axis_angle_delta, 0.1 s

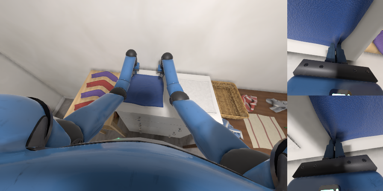R 714 -64 404, 18 2 -98, -2 100 1, 9. L 712 183 405, 18 0 -98, -2 100 -1, 9. Base. Head 9 59. Camera 94 10 1063, 50 8 -86, 15 -99 0

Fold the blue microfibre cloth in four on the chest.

right position: -0.1 0.2 1.3; rotation: -0.90 0.24 -0.36 1.0; gripper: 0.6
left position: -0.1 -0.2 1.4; rotation: 0.78 0.50 0.37 0.5; gripper: 0.7
base: 0.0 0.0 0.0
